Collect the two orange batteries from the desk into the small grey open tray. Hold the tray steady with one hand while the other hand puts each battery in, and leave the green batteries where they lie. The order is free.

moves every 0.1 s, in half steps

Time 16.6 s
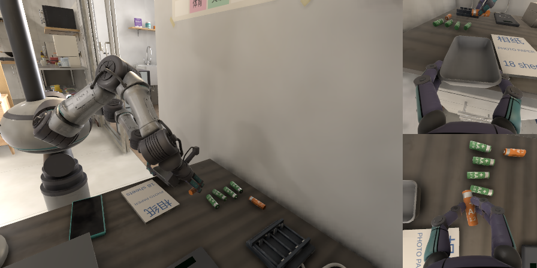C521 R495580364547581533569489429007t500490596i508506597m492510597e446514382 L468590398567532433429500429067t500539597i508460597m492463597e403559465

R442500583505508505500e460460553
R443500581505508505500
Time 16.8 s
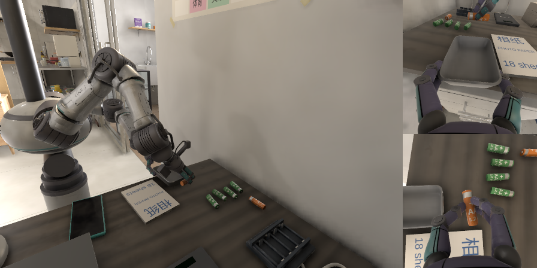C521 R489580373547582533567491427007t500490596i508506597m492510597e441509388 L468590398567532433429500429067t500539597i508460597m492463597e403559465

R445500579507510505500
R450502574507508503500
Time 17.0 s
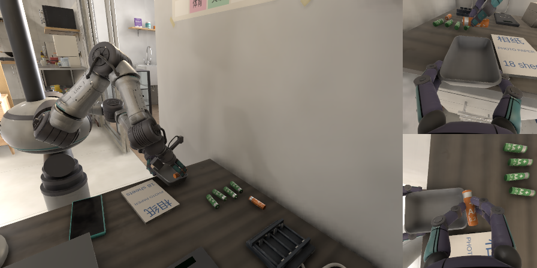C521 R483580382547581534565494424007t500490596i508506597m492510597e436506394 L468590398567532433429500429067t500539597i508460597m492463597e403559465

R462500555505506503500
R474500534
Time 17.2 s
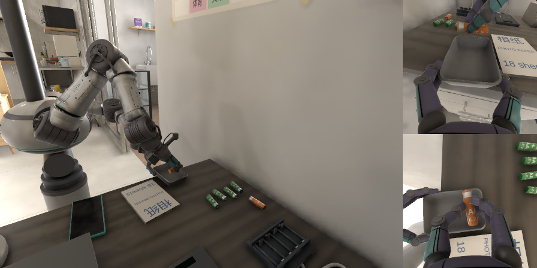C521 R479580387547581534563495423007t500490596i508506597m492510597e433505398 L468590398567532433429500429067t500539597i508460597m492463597e403559465

R487500517
hold
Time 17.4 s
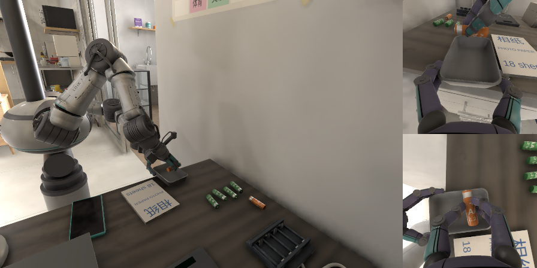C521 R478580389547581534563496423007t500490596i508506597m492510597e431504400 L468590398567532433429500429067t500539597i508460597m492463597e403559465

hold
hold
R500506498500502500500
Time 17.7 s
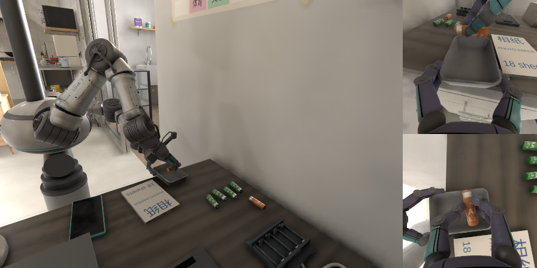C521 R478580389547581534563496423007t500490596i508506597m492510597e431504400 L468590398567532433429500429067t500539597i508460597m492463597e403559465

R500516498
R498526498
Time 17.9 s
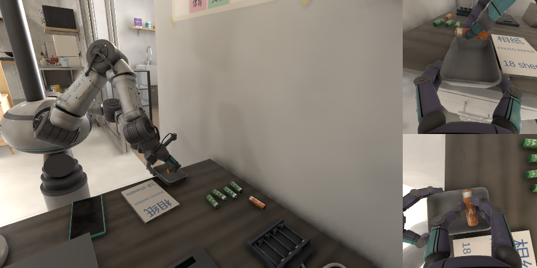C521 R478582388547581534563496422007t500490596i508506597m492510597e433505400 L468590398567532433429500429067t500539597i508460597m492463597e403559465

R497532496
R497532496
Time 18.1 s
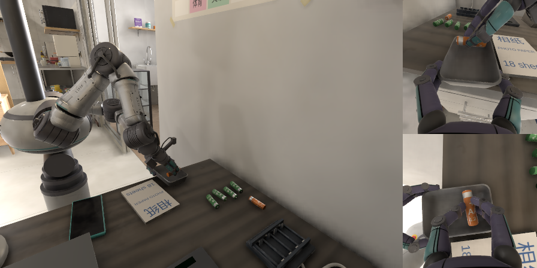C521 R478586388547581534563496422007t500490596i508506597m492510597e435507399 L468590398567532433429500429067t500539597i508460597m492463597e403559465

R500524498
R500516500
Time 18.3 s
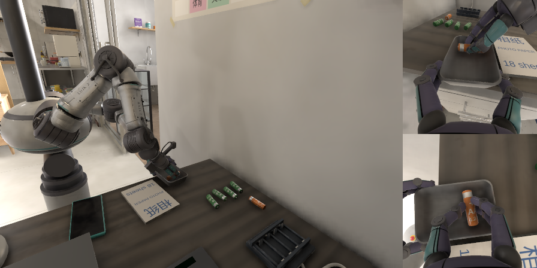C521 R478589388547581534563496422007t500490596i508506597m492510597e437508399 L468590398567532433429500429067t500539597i508460597m492463597e403559465

R500508500
R500502500
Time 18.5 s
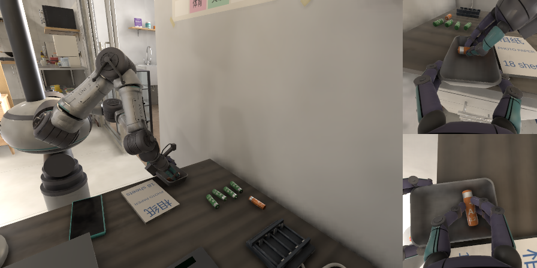C521 R478590388547581534563496422007t500490596i508506597m492510597e438509399 L468590398567532433429500429067t500539597i508460597m492463597e403559465

hold
hold
Rt500504499i500497499m500496499
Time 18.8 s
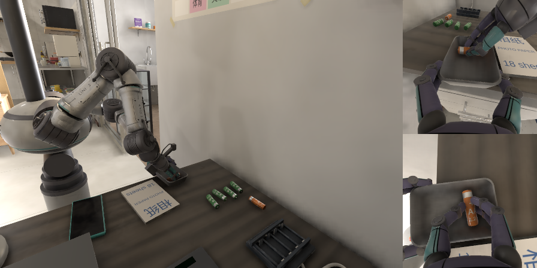C521 R478590388547581534563496422007t500490596i508506597m492510597e438509399 L468590398567532433429500429067t500539597i508460597m492463597e403559465

Rt500501500i500499500m500499500
Rt500499500i500501500m500501500
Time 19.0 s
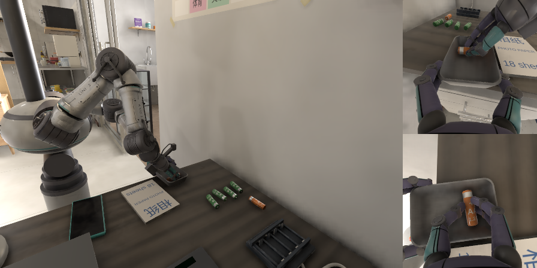C521 R478590388547581534563496422008t500489597i508507597m492510597e438509399 L468590398567532433429500429067t500539597i508460597m492463597e403559465

Ri500501500
Rt500500499i500502500m500502500
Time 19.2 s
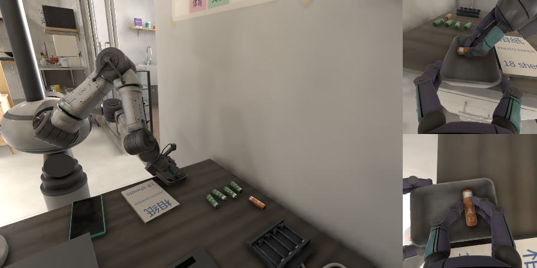C521 R478590388547581534563496422010t500488597i508507597m492511597e438509399 L468590398567532433429500429067t500539597i508460597m492463597e403559465

Rt500499499m500502500
Rt500496500i500505500m500506500
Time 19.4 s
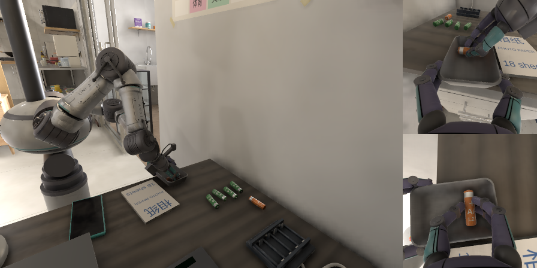C521 R478590388547581534563496422011t500488596i508508597m492511597e438509399 L468590398567532433429500429067t500539597i508460597m492463597e403559465

Rt500495500i500507500m500507500
Rt500497500
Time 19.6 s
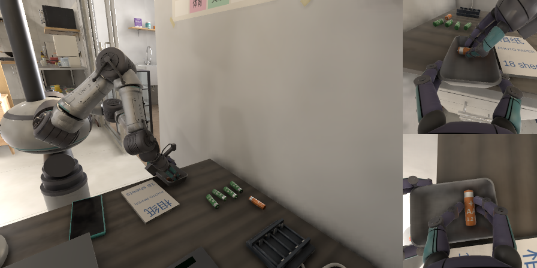C521 R478590388547581534563496422017t500485596i508511597m492515597e438509399 L468590398567532433429500429067t500539597i508460597m492463597e403559465

Rm500502500
R500500500m500502500
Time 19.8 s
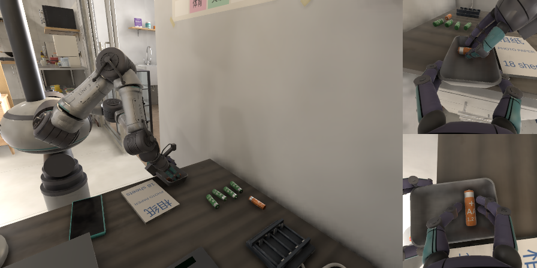C521 R478590388547581534563496422020t500484596i508515597m492516597e438509399 L468590398567532433429500429067t500539597i508460597m492463597e403559465

hold
R500496500
R500486500i500500499
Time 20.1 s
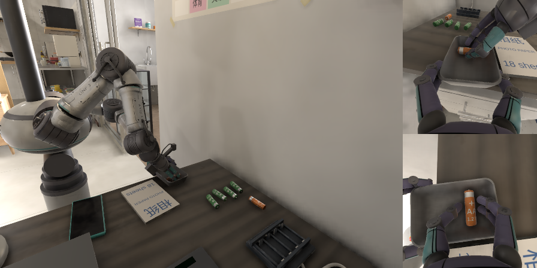C521 R478590388547581534563496422020t500484596i508515597m492516597e438509399 L468590398567532433429500429067t500539597i508460597m492463597e403559465

R504472497500502500500m500502500
R511458496502506498500m500501500
